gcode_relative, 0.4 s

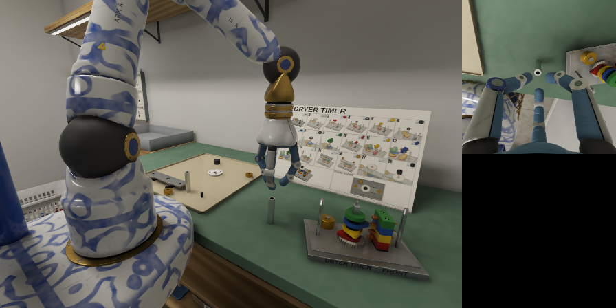R 341 -187 116, 1 0 -100, -33 -94 0, 26, tips 0 -21 146, 18 10 146, -18 11 146. Base. Camera -96 -367 320, 79 55 -29, 57 -82 0

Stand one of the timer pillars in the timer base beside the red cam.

G91 G1 X0.3 Y3.8 Z-10.4 A0.0 B0.0 C0.0 S26.2
